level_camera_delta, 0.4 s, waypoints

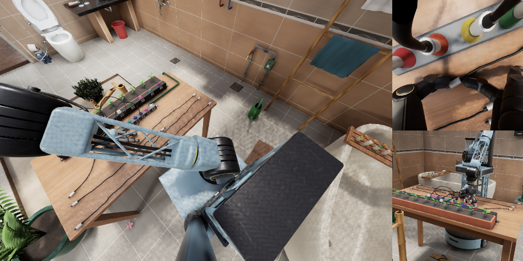R -520 825 353, 5 100 5, 91 -7 42, 27, tips 0 -28 156, 30 118 162, 0 22 158, -30 123 159. Base. Camera 829, 0 87 49, 100 0 0

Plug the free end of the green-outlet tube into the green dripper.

R501505500500500500508t500498502i500506494m500508503r500502498
